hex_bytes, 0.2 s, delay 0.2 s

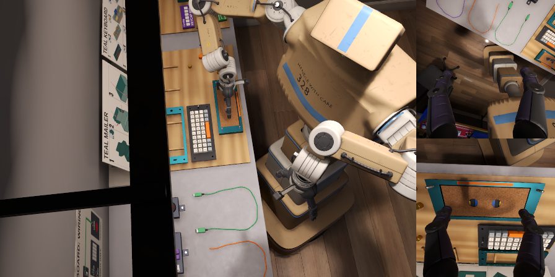R 25 1562 895, 1 100 1, 9 1 -100, 126, tips 0 -73 146, 0 73 147. L 201 1160 362, 0 100 0, -56 0 83, 126, tips 0 75 146, 0 -74 147. Base. Camera 1633, -3 91 42, 100 3 0

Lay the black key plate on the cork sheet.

74B89B7638027FD5A42738008548008007B28007FF8057FF800800800000800800800800800800800800800
